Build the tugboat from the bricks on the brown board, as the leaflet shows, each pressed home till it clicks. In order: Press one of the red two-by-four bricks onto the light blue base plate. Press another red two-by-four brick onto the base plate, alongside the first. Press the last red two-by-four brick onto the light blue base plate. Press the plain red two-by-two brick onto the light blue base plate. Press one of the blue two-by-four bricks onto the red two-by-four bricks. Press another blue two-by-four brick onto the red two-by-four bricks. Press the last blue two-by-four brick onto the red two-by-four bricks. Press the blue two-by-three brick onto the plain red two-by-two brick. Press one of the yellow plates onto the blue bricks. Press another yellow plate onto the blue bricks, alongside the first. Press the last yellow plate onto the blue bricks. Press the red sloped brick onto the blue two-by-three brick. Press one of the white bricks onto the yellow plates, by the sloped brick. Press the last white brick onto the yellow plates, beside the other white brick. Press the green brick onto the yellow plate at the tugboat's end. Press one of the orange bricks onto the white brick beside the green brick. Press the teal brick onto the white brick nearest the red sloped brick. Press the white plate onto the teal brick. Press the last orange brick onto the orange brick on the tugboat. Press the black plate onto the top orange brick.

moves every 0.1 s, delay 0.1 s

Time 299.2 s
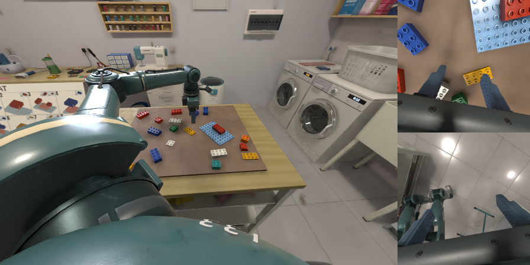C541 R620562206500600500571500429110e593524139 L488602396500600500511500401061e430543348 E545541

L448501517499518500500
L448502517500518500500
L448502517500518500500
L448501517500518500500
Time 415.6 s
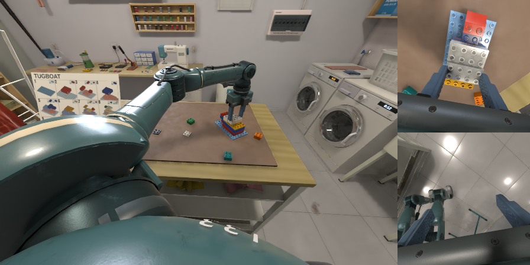C541 R620563207500600500571500429110e593525139 L547596387501600499589499545056e479543353 E545541

hold
hold
L499501500
L499499500
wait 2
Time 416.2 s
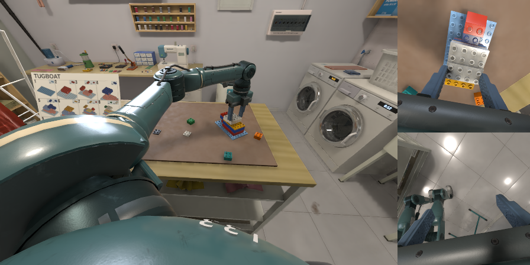C541 R620563206500600500571500429110e593525138 L546596387501600499589499545056e479543353 E545541

L500501500
L500503500
hold
L500502500
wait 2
L500507500
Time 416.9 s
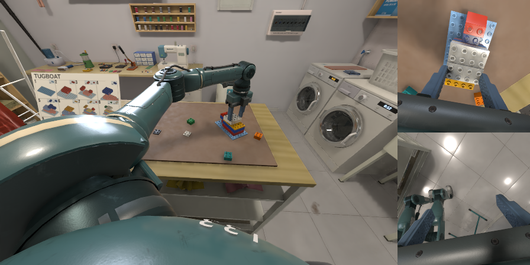C541 R620563207500600500571500429110e593525139 L546597387501600499589499545056e479543353 E545541

L499512500
L499516500
L499520500
L499517500
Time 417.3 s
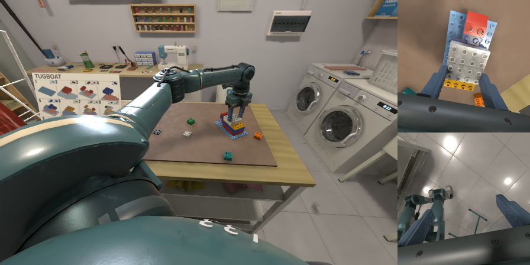C541 R620563207500600500571500429110e593525139 L547598388502600500589498545057e479544354 E545541

L499516500
L499509500
L499503500
L499501500
